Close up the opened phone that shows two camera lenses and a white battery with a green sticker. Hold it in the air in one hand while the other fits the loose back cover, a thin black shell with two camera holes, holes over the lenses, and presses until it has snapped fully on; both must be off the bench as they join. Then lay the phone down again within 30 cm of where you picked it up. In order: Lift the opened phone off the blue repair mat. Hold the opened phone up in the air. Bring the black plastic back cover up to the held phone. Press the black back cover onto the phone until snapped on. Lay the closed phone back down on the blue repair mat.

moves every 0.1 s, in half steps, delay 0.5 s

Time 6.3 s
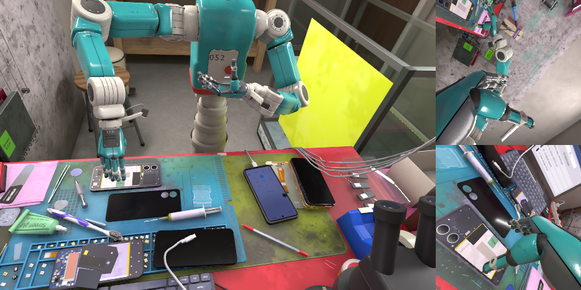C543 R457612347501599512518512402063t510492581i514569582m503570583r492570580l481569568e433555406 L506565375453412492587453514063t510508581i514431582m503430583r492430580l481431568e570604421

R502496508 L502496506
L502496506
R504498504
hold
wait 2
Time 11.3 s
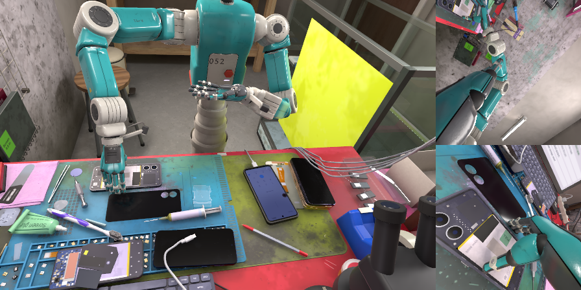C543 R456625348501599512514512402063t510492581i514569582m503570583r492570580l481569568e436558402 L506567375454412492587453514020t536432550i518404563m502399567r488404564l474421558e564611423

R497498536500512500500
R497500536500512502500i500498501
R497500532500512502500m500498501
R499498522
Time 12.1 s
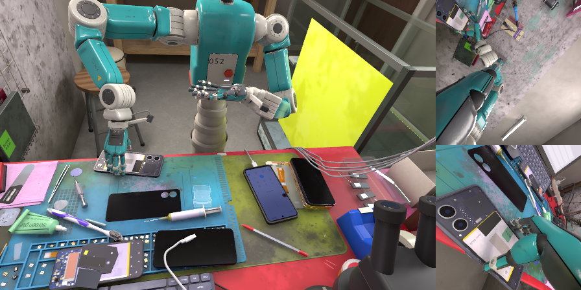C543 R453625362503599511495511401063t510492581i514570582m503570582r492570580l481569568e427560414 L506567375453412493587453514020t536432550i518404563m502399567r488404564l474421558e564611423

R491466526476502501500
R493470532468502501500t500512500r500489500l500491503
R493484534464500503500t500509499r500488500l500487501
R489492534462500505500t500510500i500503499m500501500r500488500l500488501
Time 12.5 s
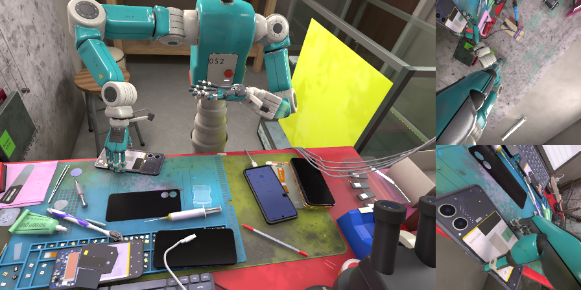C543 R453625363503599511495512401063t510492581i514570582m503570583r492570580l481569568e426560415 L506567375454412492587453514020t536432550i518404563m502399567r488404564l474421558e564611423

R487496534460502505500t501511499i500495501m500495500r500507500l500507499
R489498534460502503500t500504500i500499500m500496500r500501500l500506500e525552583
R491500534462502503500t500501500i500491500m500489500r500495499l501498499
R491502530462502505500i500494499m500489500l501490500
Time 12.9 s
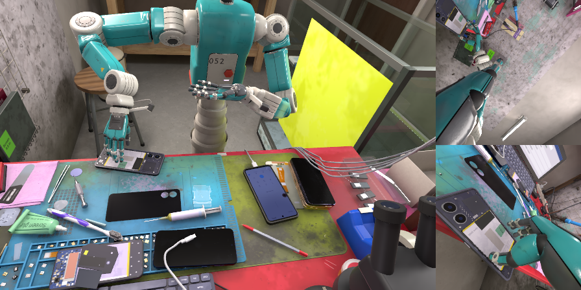C543 R452620366503600493494494400051t510507582i514567583m503569583r492557580l481558572e421572428 L506567375453412493587453514020t536432550i518404563m502399567r488404564l474421558e564611423

R491504526462502505500m500489499l500496500
R493506524460502503500i500494499m500488500l500497500
R495508520460502503500i500491499m500495500
R497510518462502505500i500491500m500495500
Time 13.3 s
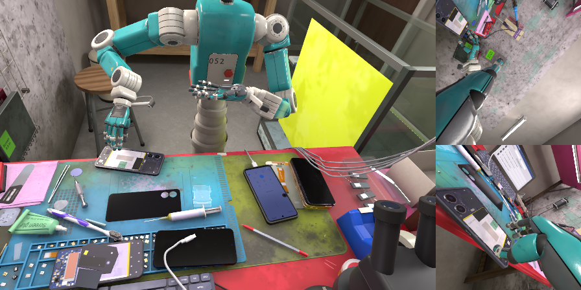C543 R449619372500594465494465406038t510516582i514562584m503565583r492554581l481557572e425590447 L507567375454412493587453514020t536432550i518404563m502399567r488404564l474421558e564611423

R497510516462500505500m500497500
R498514512460500503500t501515496i500494499m500495499
R500516510460502503500t499500500i500499500m500498500
R502516506462502505500t500497500
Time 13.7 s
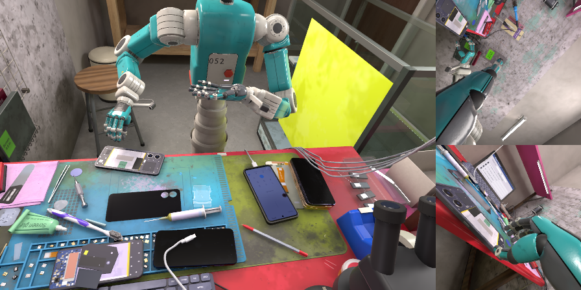C543 R447620377497580440493440420026t510516582i514553583m503550583r492547580l482549572e436599463 L506567375453412493587453514020t536432550i518404563m502399567r488404564l474421558e564611423

R502516504462500505500
R502516504460500503500
R504516502460500503500e533522463
R504514500462500503500e511518460
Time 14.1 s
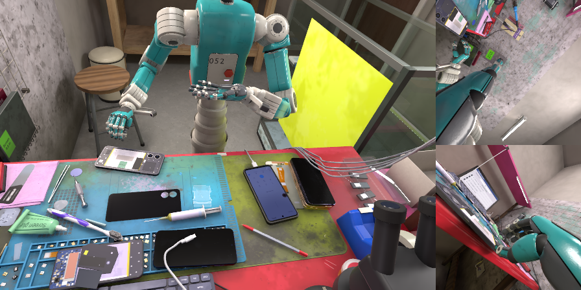C543 R446622379494560420495420440013t510522581i514544582m503546582r492547580l482548572e453609470 L506567375454412492587453514020t536432550i518404563m502399567r488404564l474421558e564611423

R500512496462502505500e501518456
R500510492460502505500e500518446
R502508490462502503500
R502504492476500501500
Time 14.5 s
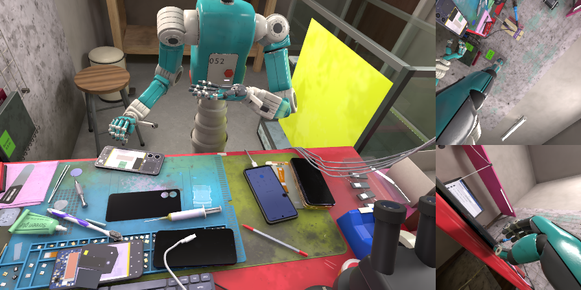C543 R447626379492532406497405468020t510516582i514546583m503546583r492547580l482548572e469617463 L507567375454412492587453514020t536432550i518404563m502399567r488404564l474421558e564611423

hold
hold
hold
hold
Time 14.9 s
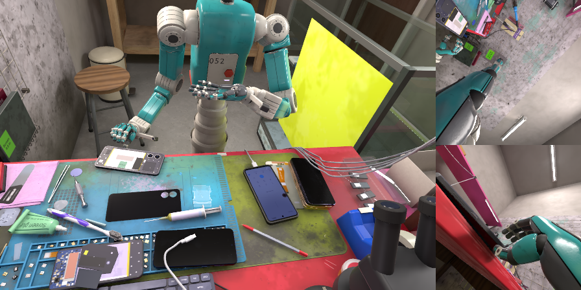C543 R447627378490507401499400493020t510516582i514546583m503546583r492547580l482548572e469620456 L507567375453412492587453514020t536432550i518404563m502399567r488404564l474421558e564611423

hold
hold
R500500500
hold
hold
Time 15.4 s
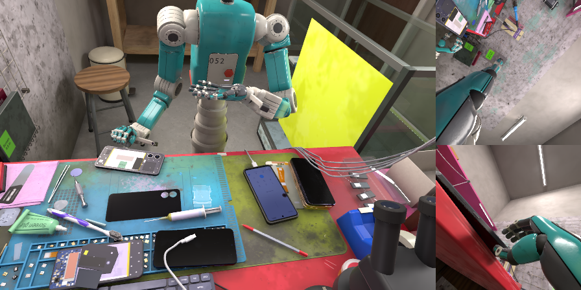C543 R447628377490500400499400500020t510516582i514546583m503546583r492547580l482548572e469621451 L507567375454412492587453514020t536432550i518404563m502399567r488404564l474421558e564611423

hold
R500498490
R499498480
R499498474500500502500
R499498476
R498498486
R500498496
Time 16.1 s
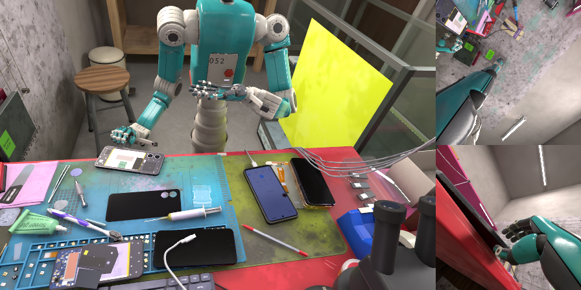C543 R447628376490500400499400500020t510516582i514546583m503546583r492547580l482548572e469621451 L507567375454412492587453514020t536432550i518404563m502399567r488404564l474421558e564611423

hold
hold
Rt500504501i500494500m500495500r500496500l500495500
hold
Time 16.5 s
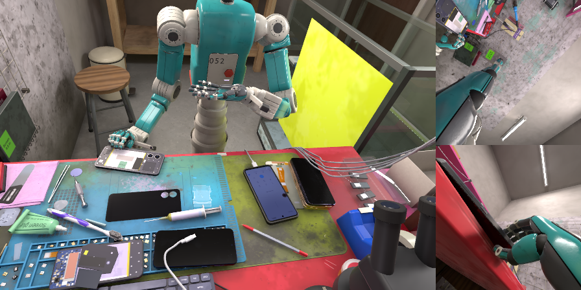C543 R447628371490500400500400500020t510516582i514546583m503546583r492547580l482548572e468622446 L507567375454412492587453514020t536432550i518404563m502399567r488404564l474421558e564611423

Rt500505500i500493500m500495500r500496500l500495500
Rt500507500i500493500m500495500r500496500l500495500
Rt500507500i500493500m500495500r500496500l500495500
Rt500506500i500498499m500494500r500496500l500494500
Rt501507500i500500499m500494500r500496500l500494500
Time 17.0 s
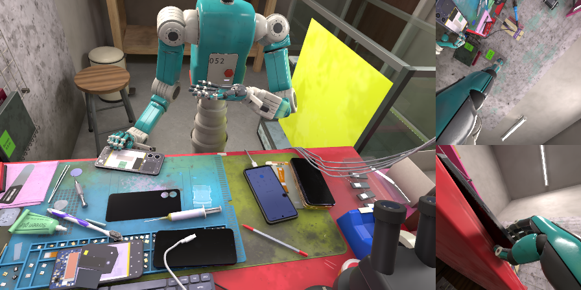C543 R446628371490501400500400499018t510516582i514544583m503545583r492546580l482547572e468622446 L507567375454412492587453514020t536432550i518404563m502399567r488404564l474421558e564611423

Rt501508498i500493498m500499499r500490500l501492500
Rt502519492i499487495m500496497
Rt505530482i498481491m501493494r501494498l501497499
Rt506536475i498479489m501491495r502493497l501498499
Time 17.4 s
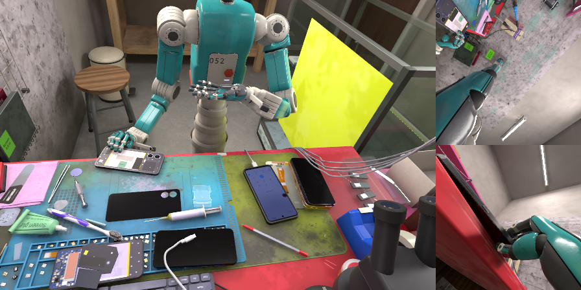C543 R446628371490500400500400500006t509522583i514538584m503538583r492540580l482540572e468622446 L507567375454412492587453514020t536432550i518404563m502399567r488404564l474421558e564611423

Rm500493496
R502490502t505534477r502494497
R502480502r502493496
R500462504498496500500m501494497
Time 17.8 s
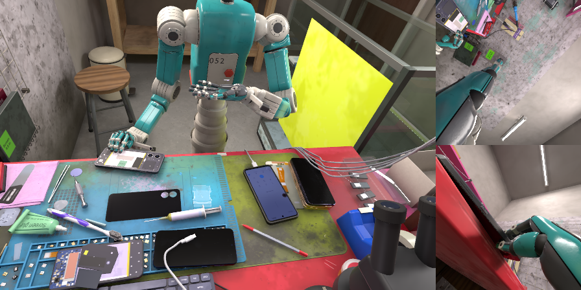C543 R447628371490500400500400500003t509522583i514535583m503536583r491534582l481532573e468622446 L507567375454412492587453514020t536432550i518404563m502399567r488404564l474421558e564611423

R500440506498494500500r501495497
R498426504498488500500
R498418498496476500500
R500420494494468500500
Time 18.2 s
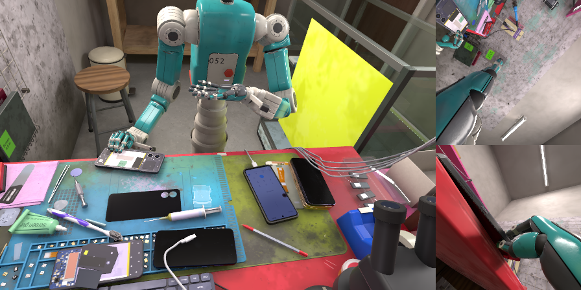C543 R447627371490501400501400499002t510523583i514534583m502535582r491534581l481533573e468622446 L507567375454412492587453514020t536432550i518404563m502399567r488404564l474421558e564611423

R500428492494466500500
R498432492496466500500
R498436490496466500500
R502438490494464500500t505534477i498481489m499495497l502497499
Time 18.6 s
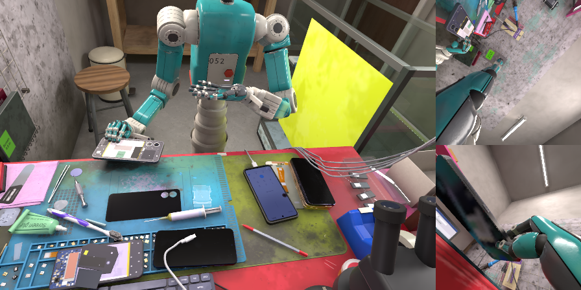C543 R446617371495500400501400500001t510523583i514534583m504535582r492534581l481532573e466621451 L507567375454412493587453514020t536432550i518404563m502399567r488404564l474421558e564611423

R504440490494464500500
R506444492496466502500
R510446492496466502500
R514448492494466500500
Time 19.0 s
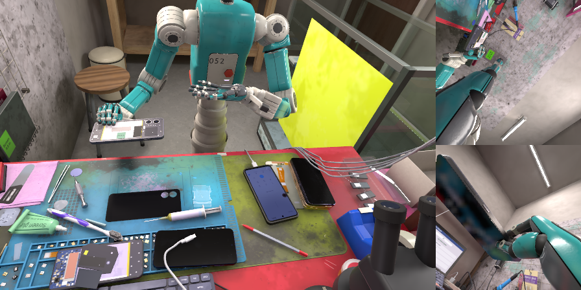C543 R446601369519497402501400503001t510523583i514534583m504535582r492534581l481532573e453617451 L506567375453412492587453514020t536432550i518404563m502399567r488404564l474421558e564611423

R520452493494466500500
R526456495496466500500
R530458497496466500500
R534462497496466500500
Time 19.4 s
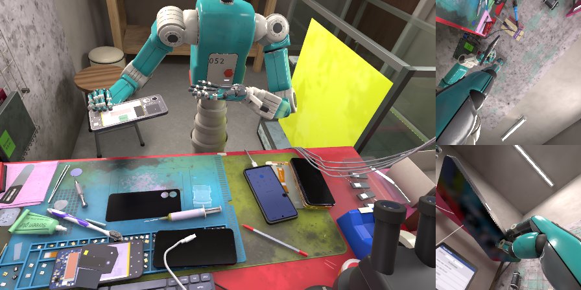C543 R448589367544495410500400506001t511524582i514535583m502535582r492533581l482532573e442611447 L506567375453412492587453514020t536432550i518404563m502399567r488404564l474421558e564611423

R540466499496466500500
R548470500496466500500t503533478i497479489m501495498r500494497
R554472502496464500500
R558474502496464500500
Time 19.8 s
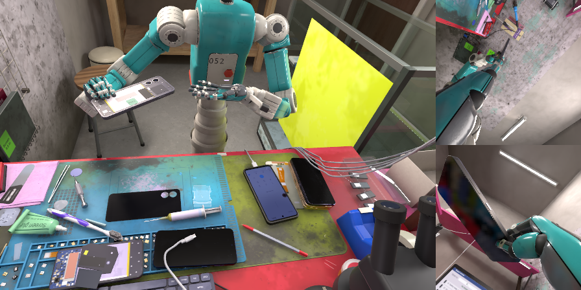C543 R452579365565492424499400509001t511524582i514535584m502535582r492533580l482532573e435606439 L506567375453412492587453514020t536432550i518404563m502399567r488404564l474421558e564611423

R560478502496466500500
R562482502494466502500
R564482504494466502500r502493497l502497499
R564484502496466500500
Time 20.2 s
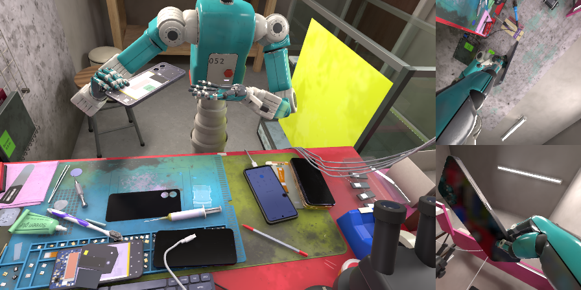C543 R462572364583491446496401511001t511524582i514536584m502535582r491533580l482532573e432601430 L506567375454412492587453514020t536432550i518404563m502399567r488404564l474421558e564611423

R562488502498466500500
R560492502496464500500
R560498500496464500500t502533478r503492496l501498499
R560504498496466500500
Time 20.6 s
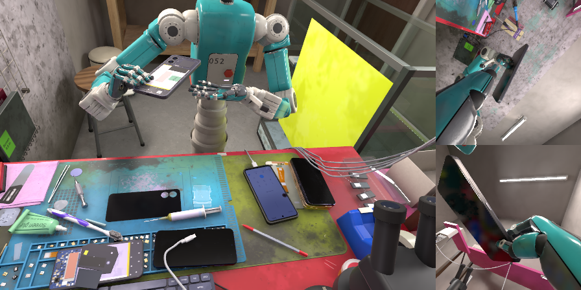C543 R473568365593490466494401513001t511524582i515535584m502535582r491533580l482532573e434600422 L506567375454412492587453514020t536432550i518404563m502399567r488404564l474421558e564611423

R558510498496466502500
R546508500498474502500r499494496l502498499
R524504503500486500500
R506500504500496500500
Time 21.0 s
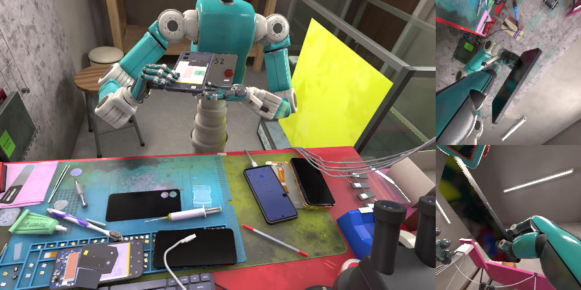C543 R486566365599489491491401514001t511524582i515535584m502535582r491533581l482531573e440599412 L506567375454412492587453514020t536432550i518404563m502399567r488404564l474421558e564611423

hold
hold
hold
hold
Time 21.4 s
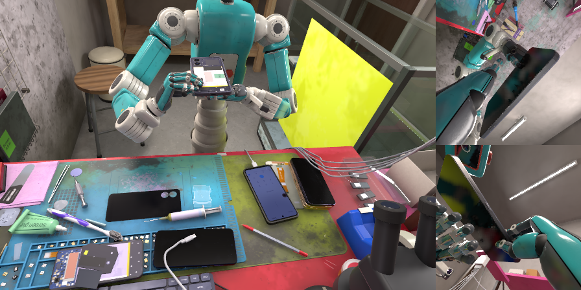C543 R498568365598490515488402514001t510524582i515535583m502535582r494533581l482531573e450599403 L507567375454412492587453514020t536432550i518404563m502399567r488404564l474421558e564611423

hold
R502496506
hold
R502498504
hold
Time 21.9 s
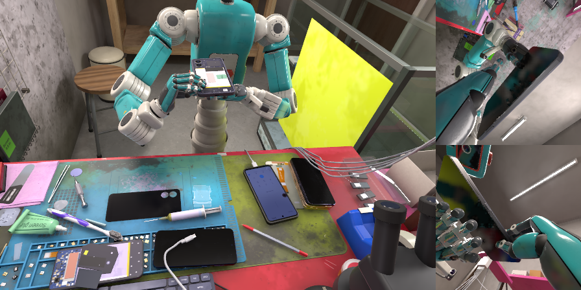C543 R499568365598490517488402514001t510524582i515535583m502535582r492533580l482532573e450599402 L506567375454412492587453514020t536432550i518404563m502399567r488404564l474421558e564611423

hold
R504504504502502502500
R506510504
R506512504502502504500
R506512502
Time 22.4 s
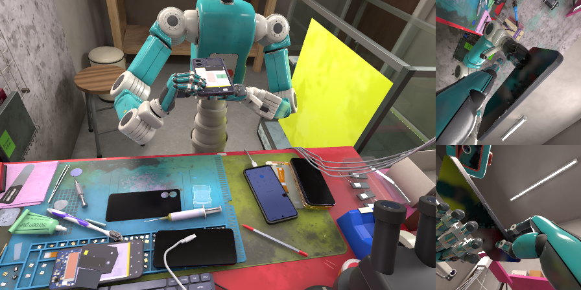C543 R499568365598490517488402514001t510524582i515535583m502535582r492533580l482532573e450599402 L506567375454412492587453514020t536432550i518404563m502399567r488404564l474421558e564611423

R504514502
R504514504500500502500
R502514504
R502512504t501533478i497480489m501496498l502497499
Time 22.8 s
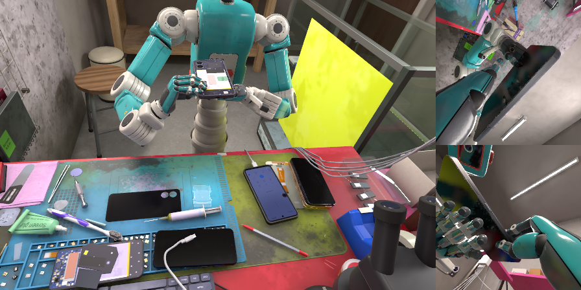C543 R499570365598491516489401513001t510524582i515535583m502535582r492533580l482532573e450599403 L506567375453412492587453514020t536432550i518404563m502399567r488404564l474421558e564611423

R502506504
hold
Rm500497499 Ll500498498
hold
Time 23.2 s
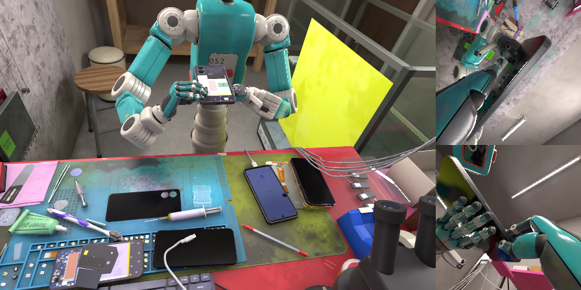C543 R500573365599493515491401513001t510524582i515535584m502535582r492533580l482532573e450600403 L506567375454412492587453514020t536432550i518404563m502399567r488404564l474421558e564611423

hold
Rt500519492i499490496m500498499r500497498l501499499 Ll500499498
Rt501500500i500501500m501500500r500499500l500499500
Rt500498500i500502500m500502500r500502500l499503501
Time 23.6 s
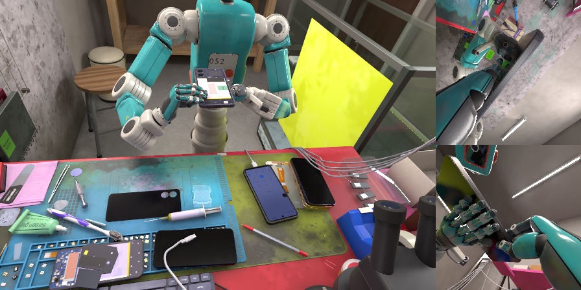C543 R500574365599493515491401513002t509523582i514535583m503535582r492533580l481532573e451600404 L506567375453412492587453514020t536432550i518404563m502399567r488404564l474420558e564611423

Rt500497500i500504500m500505500r500504500l500503500 Ll500500499
R502500504t500492499i500513500m500510500r500512500l501510499
Ri499511499m500509500r500510500l501514499 Lt500499499
Ri499506499r500508500
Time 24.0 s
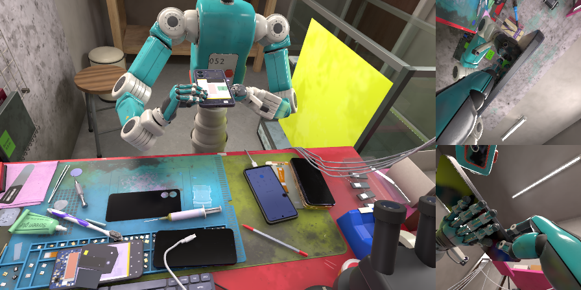C543 R500574365599494515491401513003t510522583i515535583m503535583r492534580l481532573e451600404 L506567375453412493587453514020t536432550i518404563m502399567r488404564l474419556e564611423

Rt500500499l500506499
Rt500502500l500502499
Lt501501501
hold
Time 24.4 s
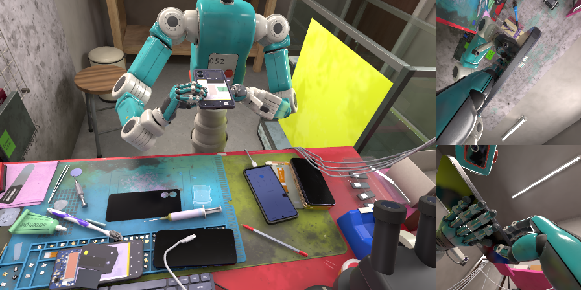C543 R500575365599493515491401513020t510515582i515545583m503544583r492543580l482541573e451600404 L507567375453412492587453514020t536431549i518404563m502399567r488404564l474419557e564611423

Rt500501500 Ll499500498
Ll499500498
Lt500500501l499499498
R488498502 Ll500499497
R466498497 Ll500498496
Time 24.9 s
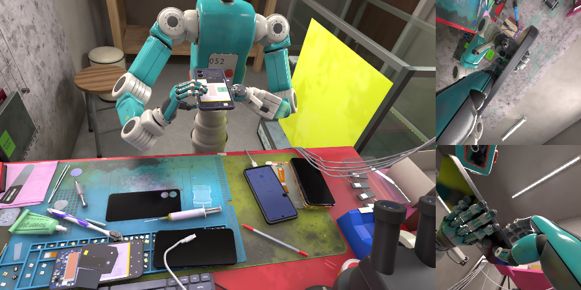C543 R500575365599493515491401513022t510515582i514546583m503546583r492547580l482548572e451600404 L507567375453412492587453514019t537431548i518404563m502399567r488404564l474419557e564611423

R448498494 Lt501501501l500498496
R442498494 Lt500500501l500498496
R456498497 Ll499498496
R480496501 Lt501500500l499498496
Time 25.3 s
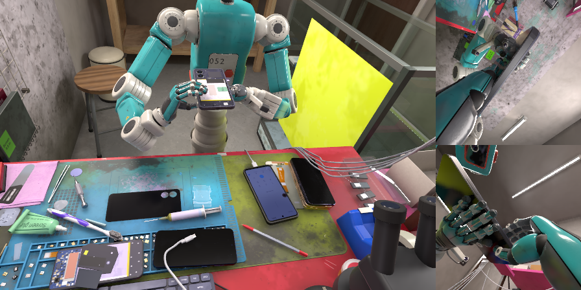C543 R499575365599493515491401513021t510515582i514546583m503546583r492547580l482548572e451600404 L507567375453412492587453514020t537431549i518404563m502399567r488404564l473419556e564611423

Lt499500500l500499498
Lt501500500l500500501
hold
hold
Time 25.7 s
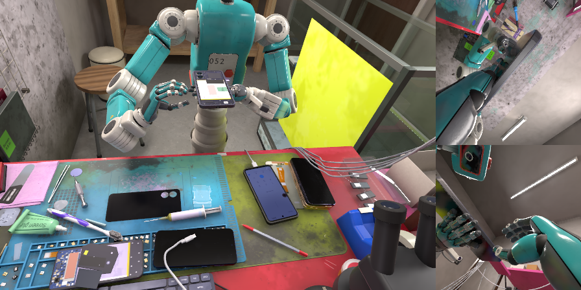C543 R488575363599493515491401513021t510515582i514546583m503546583r492547580l482548572e447598404 L506567375453412492587453514020t537432550i518404563m502399567r488404564l473417554e564611423

Rt500499500i500502500m500499499 Ll500501502
Rt500493501i499508501m500492494r500495497l500498500 Lt499500500
Rt500485500i497516499m500486484r501485488l502489496 Lt499500499l500500501
Rt500480498i496519497m501485473r502480474l504479485 Lr500501501
